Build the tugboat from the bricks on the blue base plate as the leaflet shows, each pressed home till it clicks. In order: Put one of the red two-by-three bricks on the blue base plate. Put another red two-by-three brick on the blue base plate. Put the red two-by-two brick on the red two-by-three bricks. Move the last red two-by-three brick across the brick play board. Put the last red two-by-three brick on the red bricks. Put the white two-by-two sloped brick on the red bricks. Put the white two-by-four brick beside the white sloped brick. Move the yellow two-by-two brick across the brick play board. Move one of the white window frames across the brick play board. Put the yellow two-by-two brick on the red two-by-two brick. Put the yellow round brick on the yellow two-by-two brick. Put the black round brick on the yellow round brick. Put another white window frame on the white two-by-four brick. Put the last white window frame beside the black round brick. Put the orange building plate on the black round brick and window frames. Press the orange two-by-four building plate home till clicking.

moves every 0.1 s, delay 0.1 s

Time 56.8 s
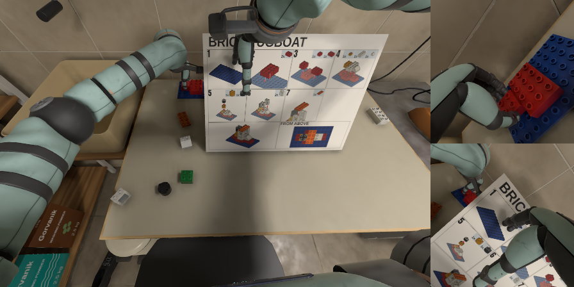C557 R514553326500600500490500599080t513490603i518589604m503590605e591513298 L473603384496600501497501400027t513483604i517443605m504444605e429562300

Lt502483497i500510498m500507498
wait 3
L499501499t502480495i500513496m500508497
L499503499t503470489i499519493m500512495
L500504499t503468488i499520492
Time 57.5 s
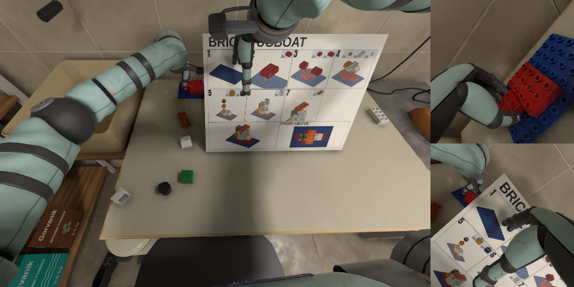C557 R514553326500600500490500599080t513490603i518589604m503590605e591513298 L473603384496600501497501400026t513482605i518443606m504444605e429562300

L499506499t504467487i499521492m500513495
L499507499
L499508499
hold
